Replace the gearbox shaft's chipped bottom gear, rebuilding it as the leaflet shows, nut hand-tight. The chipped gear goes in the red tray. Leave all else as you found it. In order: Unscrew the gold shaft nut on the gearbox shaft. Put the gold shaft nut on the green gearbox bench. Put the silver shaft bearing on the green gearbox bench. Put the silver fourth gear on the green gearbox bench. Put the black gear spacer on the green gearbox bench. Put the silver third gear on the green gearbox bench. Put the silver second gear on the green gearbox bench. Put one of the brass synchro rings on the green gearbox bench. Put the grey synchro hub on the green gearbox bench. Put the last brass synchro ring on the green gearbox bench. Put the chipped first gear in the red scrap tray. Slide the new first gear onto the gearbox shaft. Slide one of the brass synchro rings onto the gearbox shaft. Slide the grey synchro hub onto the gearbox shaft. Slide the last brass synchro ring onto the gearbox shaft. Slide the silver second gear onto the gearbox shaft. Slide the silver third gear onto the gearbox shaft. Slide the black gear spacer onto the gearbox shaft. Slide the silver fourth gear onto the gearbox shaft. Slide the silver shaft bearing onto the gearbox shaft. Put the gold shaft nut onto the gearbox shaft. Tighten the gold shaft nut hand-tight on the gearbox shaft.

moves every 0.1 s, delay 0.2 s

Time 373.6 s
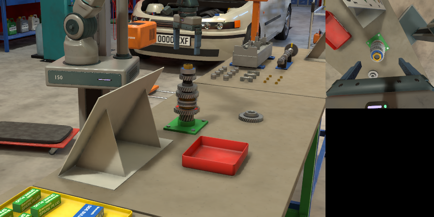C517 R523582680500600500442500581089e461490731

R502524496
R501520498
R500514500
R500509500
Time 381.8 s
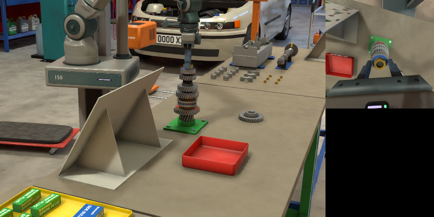C517 R525594679500600500511500599049e469495732

R500500500500500500468
hold
R500500499500498500500
R500500499500488500500
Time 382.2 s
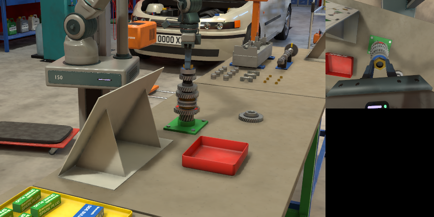C517 R525595679500600500510500599031e469495732

R500500499500477500500
R500500500500463499500
R500500500500452499500
R500500500500447499500
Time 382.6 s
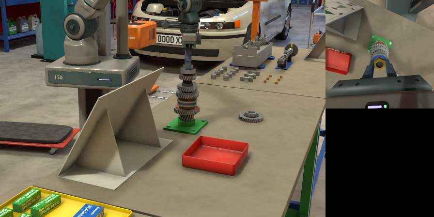C517 R525595678500600500486500599031e467495730

R500500500500447499500
R500500500501447499500
R500500501501446499500
R499500501501446499500
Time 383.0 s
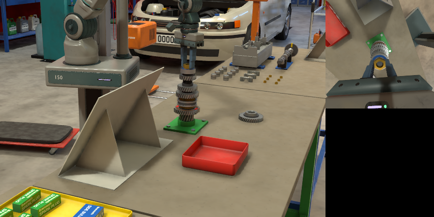C517 R525595678499600500420500560031e464494725

R499500501501447499500e493499491
R499500501501447499500
R499500501501446499500
R499500501501446499500
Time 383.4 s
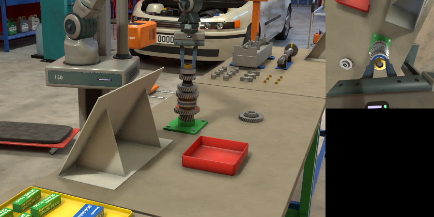C517 R525595678499600499400499494031e461494722

R498500501501447499500
R498500501502447499500
R498500501502446499500
R498499501502446499500
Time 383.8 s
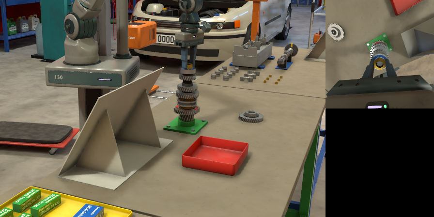C517 R525595678499600499435498424031e458494717

R498499501502447499500
R498499501502447499500
R498499501502446499500
R498499501502446499500
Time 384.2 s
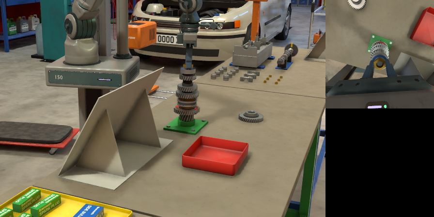C517 R525595678500600498520498402031e454496710

R498499500502447499500
R498499500502447499500
R498499500501447500500
R498499500501447500500
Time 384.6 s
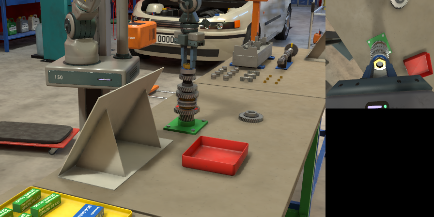C517 R525595678500600499579499439031e451497706

R499499500501448499500
R499499500501457499500
R499499500501469500500
R499499500501484500500
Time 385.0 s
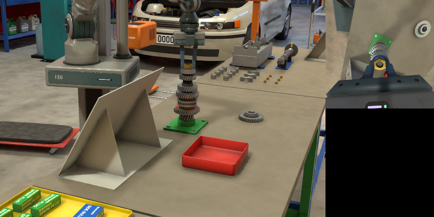C517 R525595678500600499598500522031e447501698

hold
hold
R499499500501500500518
hold
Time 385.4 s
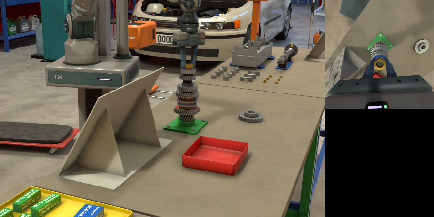C517 R525595678500600499591501541031e446502697

hold
hold
R500500500500502500500
R500500500500511500500
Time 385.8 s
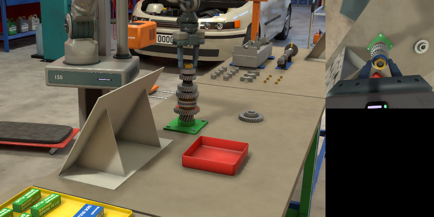C517 R525595678500600500591500541049e446502697

R500500501500523500500
R500500501500537500500
R500500500500548501500
R500500500500553501500
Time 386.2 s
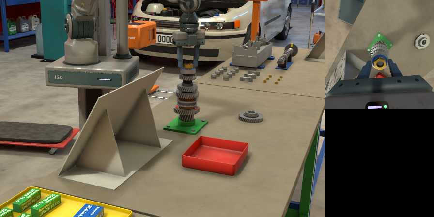C517 R525595678500600500597500525049e446501698

R500499500500554501500
R499499500500553501500
R500500500500553501500
R500500500500554501500
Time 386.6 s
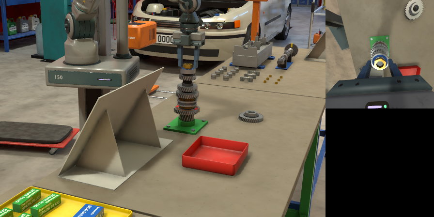C517 R525595678500600500582500443049e451497706

R500500500500554501500
R500499500500553501500
R500500500500553501500
R500500500500553501500
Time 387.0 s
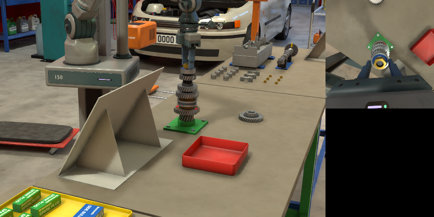C517 R525595678500600500525500403049e453496710

R499500500500553501500
R499500500500554501500
R500500500500554501500
R500500500499553501500
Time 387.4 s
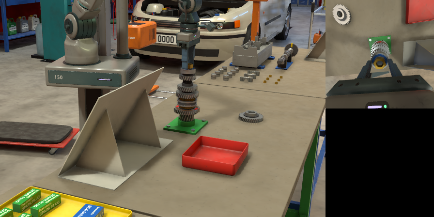C517 R525594678500600500440500420049e458494717

R500500500499553501500
R499500500500553500500
R500499500500553500500
R500499500500554501500
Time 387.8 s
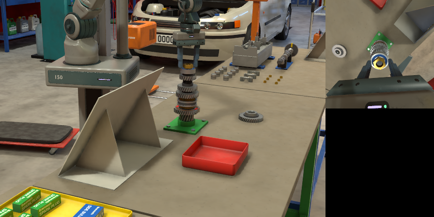C517 R525594679500600500401500488049e461494722

R500500500500554501500
R500500500500553501500
R499500500500553500500
R500500500500554500500
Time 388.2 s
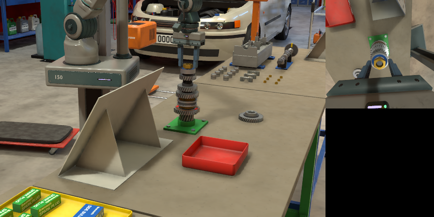C517 R525594678500600500423500564049e465494727

R500500500500552501500
R500500500500542501500
R500500500500530500500
R499499500500516500500
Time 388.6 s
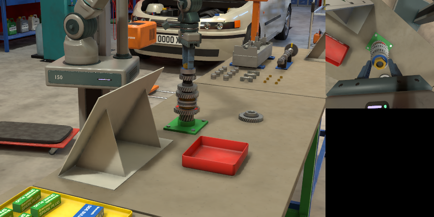C517 R525594678500600500489500599049e468495731

hold
R500500500
R500500500499500500460
R500500500499500500460
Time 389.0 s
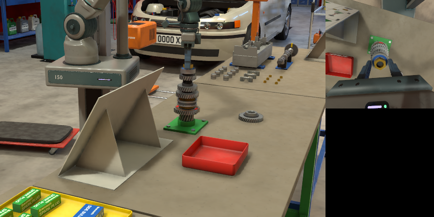C517 R525594678500600501510500600049e469495732

R500500500500500500468
hold
R500500499500498500500
R500500499500488500500
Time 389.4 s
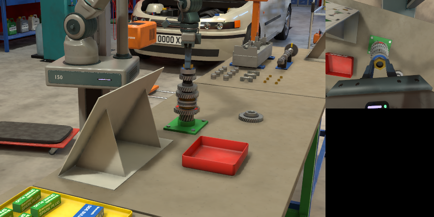C517 R525594679500600500510500599031e469495732

R500500499500477500500
R500500500500463499500
R500500500500452499500
R500500500500447499500
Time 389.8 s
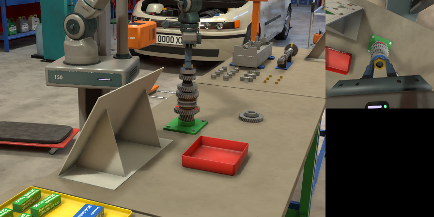C517 R525594678500600500486500599031e467494730

R500500500500447499500
R500500500501447499500
R500500501501446499500
R499500501501446499500
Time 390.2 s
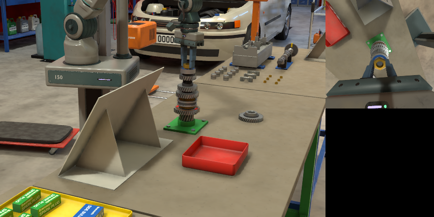C517 R525594678499600499426500568031e465494726

R499500501501447499500e493500491
R499500501501447499500
R499500501501446499500
R499500501501446499500
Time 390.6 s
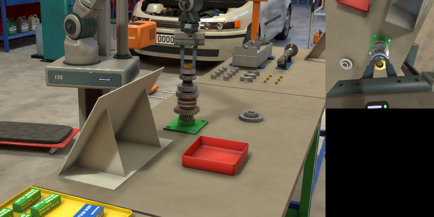C517 R525594678499600499400499494031e461494722

R498500501502447499500
R498500501502447499500
R498500501502446499500
R498500501502446499500
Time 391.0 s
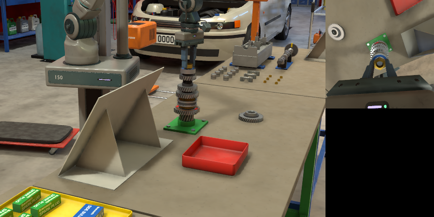C517 R525594678499600499443499418031e457495716

R498500501502447499500
R498500501502447499500
R498500501502446499500
R498499501502446499500
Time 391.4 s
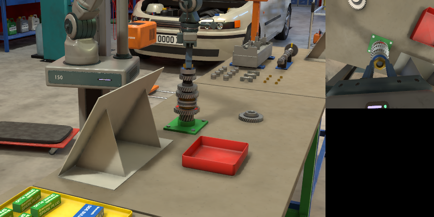C517 R525594678500600499520499402031e454496710

R498499500502447499500
R498499500501447499500
R498499500501447499500
R499499500501447499500
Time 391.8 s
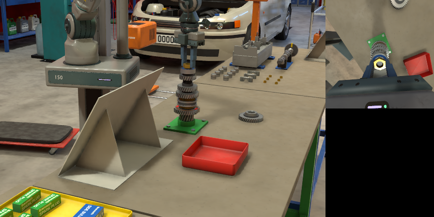C517 R525594678500600499579500439031e451497706

R499499500501448499500
R499499500501457499500
R499499500501470499500
R499499500501484499500
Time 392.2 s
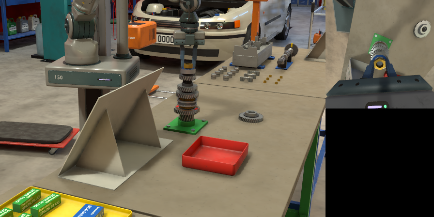C517 R525594678500600499598501522031e447501698

hold
hold
R499499500501500499518
hold
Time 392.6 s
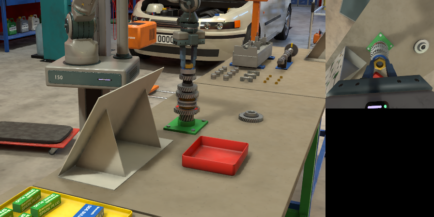C517 R525594678500600499591501541031e446502697

hold
hold
R501500500500502500500
R500500500500512500500
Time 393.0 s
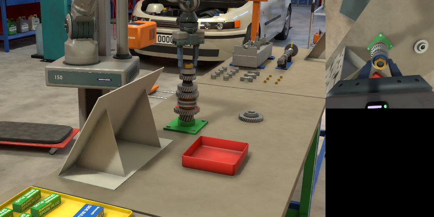C517 R525594678500600500591500542049e445502697

R500500501500523501500
R500500501500537501500
R500500500500548501500
R499500500500553501500
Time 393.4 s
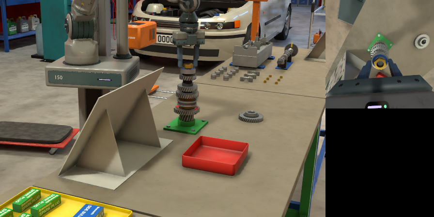C517 R525594678500600500598500518049e447501700

R500499500500553501500
R500500500500553501500
R500500500500554501500
R500500500500554501500
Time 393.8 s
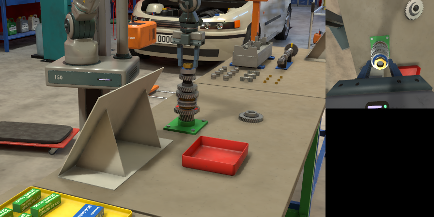C517 R525594678500600500582500443049e451498706

R500500500500553500500
R500500500500553501500
R499500500500554501500
R500500500500554501500
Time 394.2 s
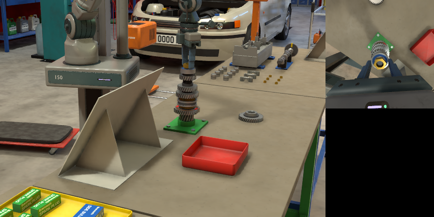C517 R525594678500600500516500401049e454496711

R500499500500553501500
R500499500500553501500
R499500500500553501500
R499500500500553501500
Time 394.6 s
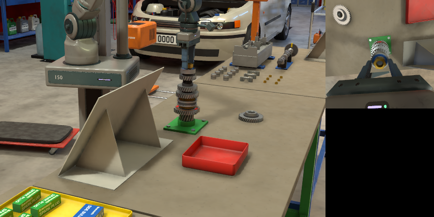C517 R525594678500600500448500415049e457495715

R500500500500554501500
R500500500500554501500
R500500500500553501500
R499500500499553501500
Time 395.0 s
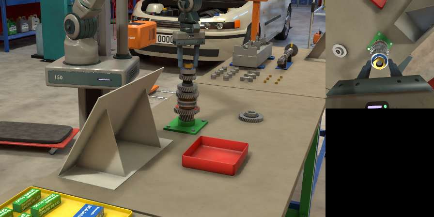C517 R525594678500600500401500489049e461494722

R499500500499553501500
R500499500500553500500
R500500500500554500500
R500500500500554501500
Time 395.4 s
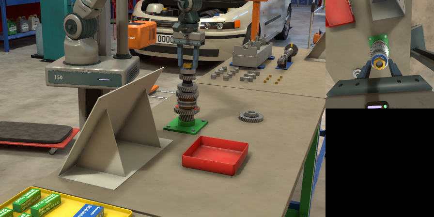C517 R525594679500600500423500563049e464494727

R500500500500552501500
R500500500500542500500
R499500500500530500500
R500499500500516500500
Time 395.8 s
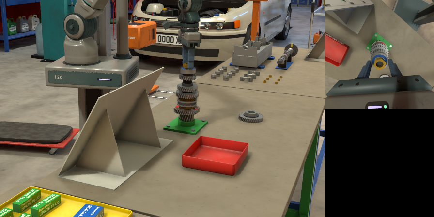C517 R525594678500600500489500599049e468495731

hold
R500500500
R499500500500500500460
R499500500500500500460
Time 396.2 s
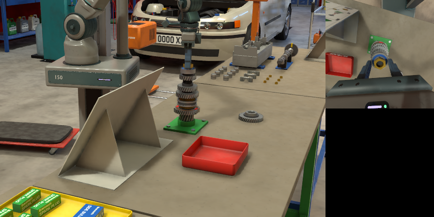C517 R525594678500600500510500599049e468495732

R500500499499500500468
hold
R500500499500498500500
R500500499500488500500
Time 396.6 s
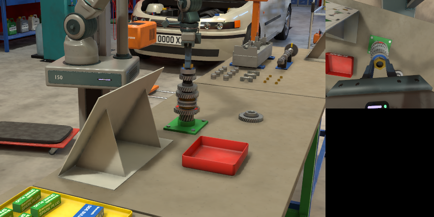C517 R525594679500600500510500599031e468495732

R500500500500477500500
R500500500500463500500
R500500500500452499500
R500500500500447499500
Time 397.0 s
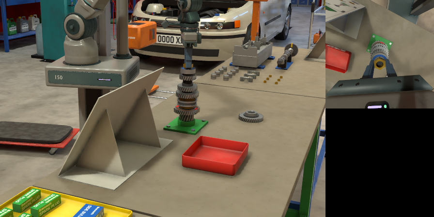C517 R525594678500600500477500597031e467494730

R500500500500447499500
R500500500500447499500
R499500500500446499500
R499500501501446499500e493499491
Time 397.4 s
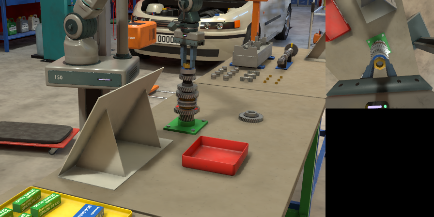C517 R525594678499600500420500560031e464494726

R499500501501447499500
R499500501501447498500
R499500501501446498500
R499500501501446499500
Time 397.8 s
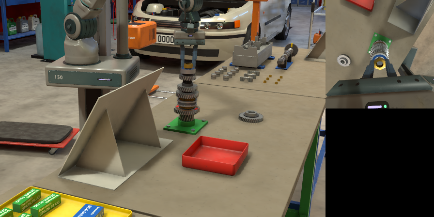C517 R525594678499600499403499474031e461494721

R499500501501446499500
R498500501501447499500
R498500501502447499500
R498500501502446499500
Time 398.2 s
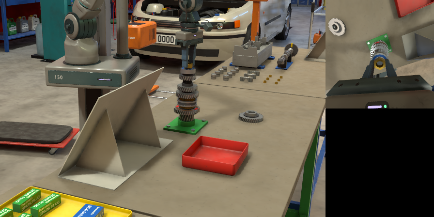C517 R525594678499600499452498412031e457494716

R498500501502446499500
R498500501502447499500
R498500501502447499500
R498500501502446499500
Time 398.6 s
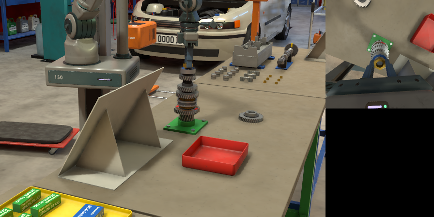C517 R525594678500600499530499405031e453496710

R498499501501446499500
R498499500501447499500
R498499500501447499500
R499499500501447499500
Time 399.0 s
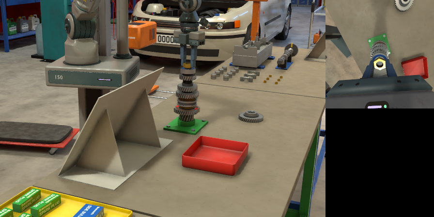C517 R525594678500600499590500456031e450498704

R499499500501448499500
R499499500501457499500
R499499500501470499500
R499499500501484499500
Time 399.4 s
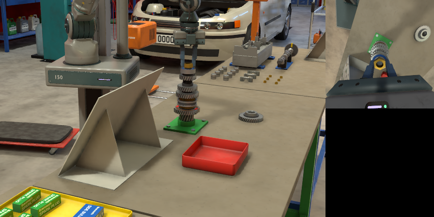C517 R525594678500600499598501522031e447500699

hold
hold
R499499500501500500518
hold
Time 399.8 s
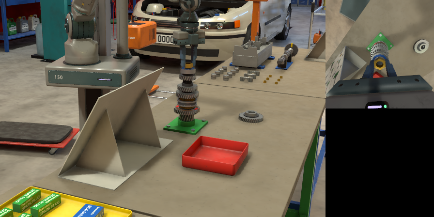C517 R525594678500600499591501541031e446502697

hold
hold
R500501501500502499500
R500500501500512500500
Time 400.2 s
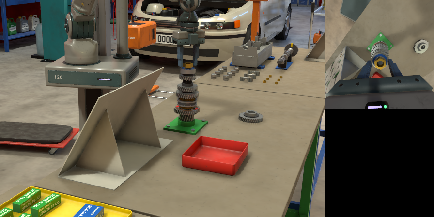C517 R525594678500600500591501542049e446502697

R500500500500524500500
R501500500500537500500
R500500500500547501500
R499499500500552501500
